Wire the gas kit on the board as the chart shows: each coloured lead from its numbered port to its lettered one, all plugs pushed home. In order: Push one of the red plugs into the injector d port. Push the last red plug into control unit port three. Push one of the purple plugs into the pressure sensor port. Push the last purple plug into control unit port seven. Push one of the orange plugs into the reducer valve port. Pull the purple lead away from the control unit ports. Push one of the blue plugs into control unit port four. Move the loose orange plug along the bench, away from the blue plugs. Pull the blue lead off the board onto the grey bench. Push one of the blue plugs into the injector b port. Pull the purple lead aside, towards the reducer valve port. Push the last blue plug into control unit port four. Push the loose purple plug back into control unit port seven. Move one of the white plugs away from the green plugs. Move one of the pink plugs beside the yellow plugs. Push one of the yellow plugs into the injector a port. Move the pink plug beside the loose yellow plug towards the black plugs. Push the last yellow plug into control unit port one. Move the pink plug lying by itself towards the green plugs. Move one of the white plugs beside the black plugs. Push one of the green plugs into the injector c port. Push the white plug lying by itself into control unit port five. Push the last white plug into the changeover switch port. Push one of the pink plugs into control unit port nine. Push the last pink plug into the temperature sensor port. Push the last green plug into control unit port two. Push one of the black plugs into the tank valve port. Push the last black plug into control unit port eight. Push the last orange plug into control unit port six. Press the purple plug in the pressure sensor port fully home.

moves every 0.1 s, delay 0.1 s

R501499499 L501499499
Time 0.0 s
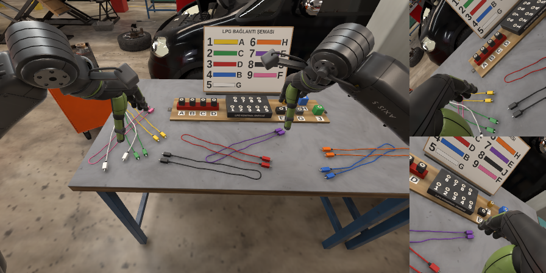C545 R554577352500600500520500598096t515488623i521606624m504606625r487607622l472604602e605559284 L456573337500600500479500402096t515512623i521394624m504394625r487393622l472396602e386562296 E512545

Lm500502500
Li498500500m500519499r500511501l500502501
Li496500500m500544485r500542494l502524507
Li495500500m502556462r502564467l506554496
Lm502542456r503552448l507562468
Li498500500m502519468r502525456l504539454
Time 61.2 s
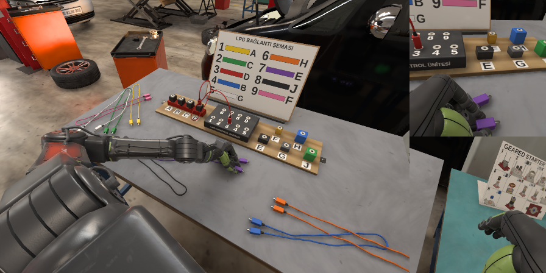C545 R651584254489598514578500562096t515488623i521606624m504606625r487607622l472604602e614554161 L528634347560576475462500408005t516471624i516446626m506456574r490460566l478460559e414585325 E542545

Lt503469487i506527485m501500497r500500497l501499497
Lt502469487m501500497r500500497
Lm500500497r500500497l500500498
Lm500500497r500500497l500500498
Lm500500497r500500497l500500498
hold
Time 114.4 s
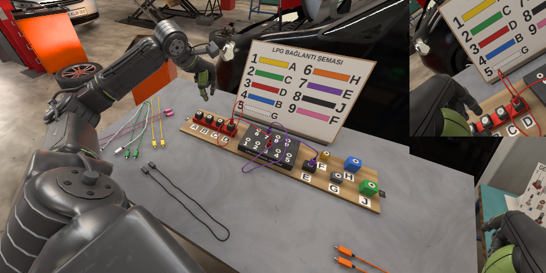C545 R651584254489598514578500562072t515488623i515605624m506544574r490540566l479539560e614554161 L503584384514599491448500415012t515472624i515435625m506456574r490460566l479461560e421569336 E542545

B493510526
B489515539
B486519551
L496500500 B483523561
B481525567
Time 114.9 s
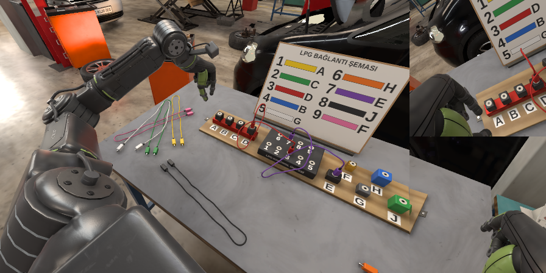C545 R651584253489598514578500562072t515488623i515605624m506544574r490540566l479539560e613554160 L502584384514599491448500415012t515472624i515435625m506456574r490460566l479461560e420569336 E542545

B480527572
B479527575
B479527574
B480526570
B483524564
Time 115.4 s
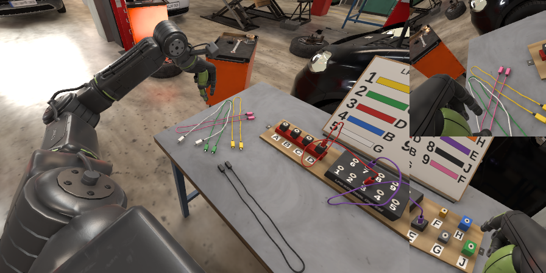C545 R651584253489598514578500562072t515488623i515605624m506544574r490540566l479539560e614554160 L503584383514599491448500415012t515472624i515435625m506456574r490460566l479461560e421569336 E542545

B485520556
B488516545
B491512533
B495508520
hold
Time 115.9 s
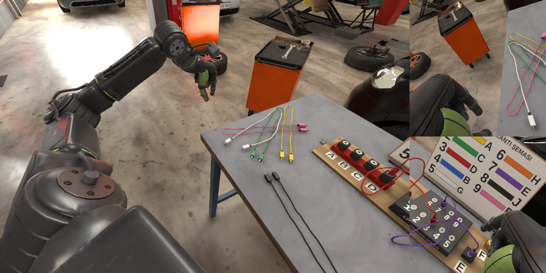C545 R652584253490599513578500562072t515488623i515605624m506544574r490540566l479539560e615554160 L503584384515598491448500415012t515472624i515435625m506456574r490460566l479461560e422569336 E542545

hold
hold
hold
hold
hold
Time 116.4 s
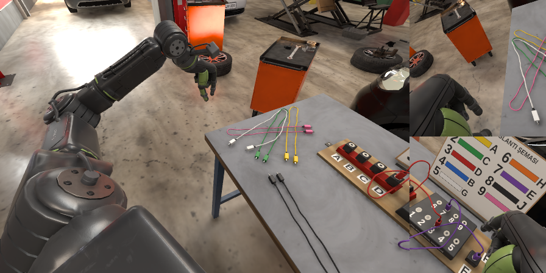C545 R651585254489598514578500562072t515488623i515605624m506544574r490540566l479539560e613554161 L503584384514599491448500415012t515472624i515435625m506456574r490460566l479461560e421569336 E542545

hold
hold
hold
hold
hold
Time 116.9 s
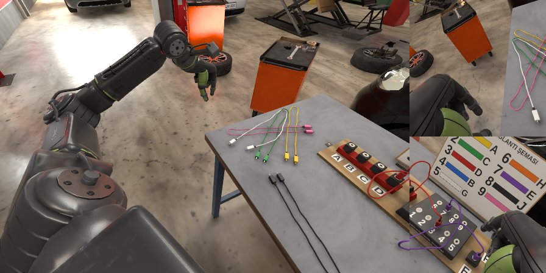C545 R651584254489598514578500562072t515488623i515605624m506544574r490540566l479539560e614554161 L503584384514599491448500415012t515472624i515435625m506456574r490460566l479461560e421569336 E542545

hold
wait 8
E491500
E468500
E435500
E402500
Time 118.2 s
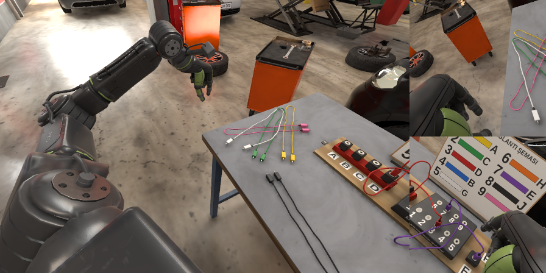C545 R650584260489598513576500565072t515488623i515605624m506544574r490540566l479539560e617554165 L497584384515599492452500413012t515472624i515435625m506456574r490460566l479461560e417569333 E539545

E376500
E363500
E364500
E378500
E405500
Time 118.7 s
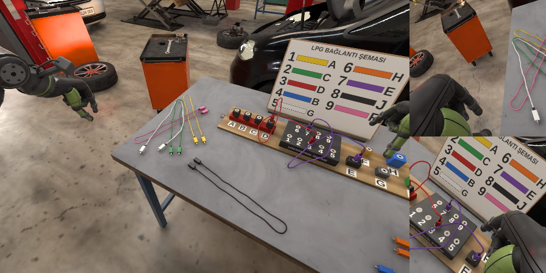C545 R604584343483598504523500597072t515488623i515605624m506544574r490540566l479539560e632554247 L407584353517599502512500401012t515472624i515435625m506456574r490460566l479461560e372569265 E503545

E441500
hold
hold
hold
hold
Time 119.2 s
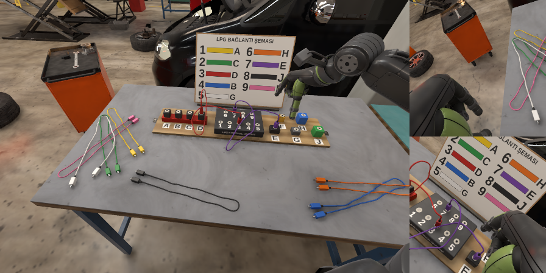C545 R561584371483598498489500599072t515488623i515605624m506544574r490540566l479539560e619554290 L372584315515599507544500410012t515472624i515435625m506456574r490460566l479461560e368569221 E484545

hold
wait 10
R506502495500501502500t500505502i500490502
R513507489500501505500t500512502i500483502
R525514481499502507500t500511501i500484501
R534520475499503509500t500512500i500489500
